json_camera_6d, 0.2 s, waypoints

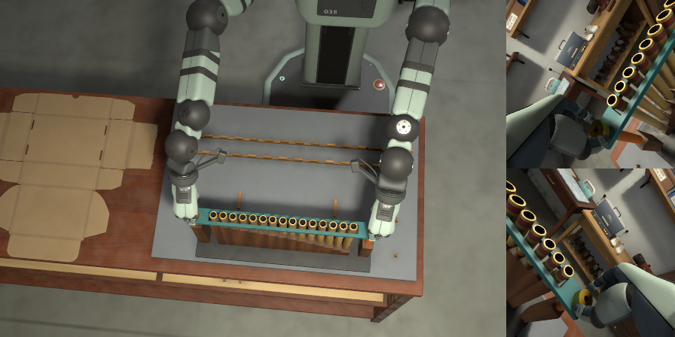R -139 104 1465, 1 34 94, -2 94 -34, 11, tips 13 23 104, 12 56 105, 6 37 56, -8 34 51. L 278 137 1430, 11 35 93, 25 -92 32, 11, tips 14 -23 104, 13 -56 105, 6 -36 56, -8 -34 51. Base. Camera 1664, -5 -33 -94
{"right": {"position": [-0.139, 0.104, 1.465], "rotation": [1.000, 0.017, -0.018, -0.022, 0.939, -0.344], "gripper": 0.011, "thumb": [0.013, 0.023, 0.104], "index": [0.012, 0.056, 0.105], "middle": [0.006, 0.037, 0.056], "ring": [-0.008, 0.034, 0.051]}, "left": {"position": [0.278, 0.137, 1.430], "rotation": [-0.962, -0.194, 0.192, 0.248, -0.915, 0.318], "gripper": 0.011, "thumb": [0.014, -0.023, 0.104], "index": [0.013, -0.056, 0.105], "middle": [0.006, -0.036, 0.056], "ring": [-0.008, -0.034, 0.051]}, "base": [0.000, 0.000, 0.000]}

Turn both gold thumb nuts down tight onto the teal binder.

{"right": {"position": [-0.142, 0.103, 1.467], "rotation": [0.892, 0.318, -0.321, -0.413, 0.863, -0.292], "gripper": 0.000, "thumb": [0.015, 0.037, 0.100], "index": [0.015, 0.040, 0.100], "middle": [0.006, 0.037, 0.054], "ring": [-0.008, 0.034, 0.049]}, "left": {"position": [0.278, 0.137, 1.430], "rotation": [-0.767, -0.448, 0.459, 0.595, -0.764, 0.249], "gripper": 0.000, "thumb": [0.013, -0.040, 0.099], "index": [0.015, -0.039, 0.100], "middle": [0.006, -0.036, 0.055], "ring": [-0.008, -0.034, 0.049]}, "base": [0.000, 0.000, 0.000]}
